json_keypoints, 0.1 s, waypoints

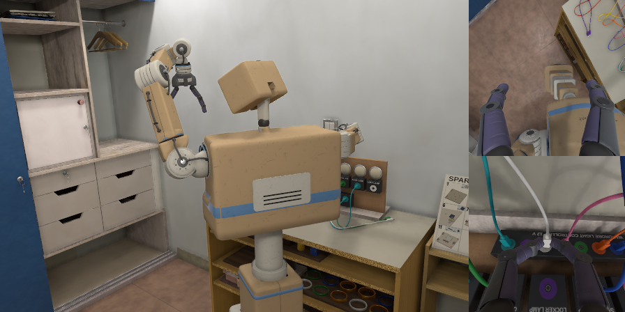R 468 -508 91, 30 -45 -84, 83 56 0, 6, tips 0 -12 145, 0 11 146. L 333 196 589, 15 0 -99, 0 -100 0, 126, tips 0 75 146, 0 -74 147. Base. Camera -1090 443 741, 93 -28 -23, -30 -95 -5
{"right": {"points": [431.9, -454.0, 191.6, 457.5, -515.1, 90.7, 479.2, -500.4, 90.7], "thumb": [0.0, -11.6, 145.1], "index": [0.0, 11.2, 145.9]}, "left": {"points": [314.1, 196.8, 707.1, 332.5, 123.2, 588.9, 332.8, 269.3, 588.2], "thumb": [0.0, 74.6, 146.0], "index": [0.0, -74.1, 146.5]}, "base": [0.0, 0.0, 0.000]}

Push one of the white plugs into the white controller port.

{"right": {"points": [432.0, -453.7, 180.4, 460.4, -512.7, 79.3, 477.0, -501.5, 79.4], "thumb": [0.0, 2.4, 139.1], "index": [0.0, -11.3, 134.9]}, "left": {"points": [314.2, 198.0, 706.8, 332.5, 124.1, 588.7, 332.8, 270.2, 587.7]}, "base": [-0.6, -0.4, 0.000]}
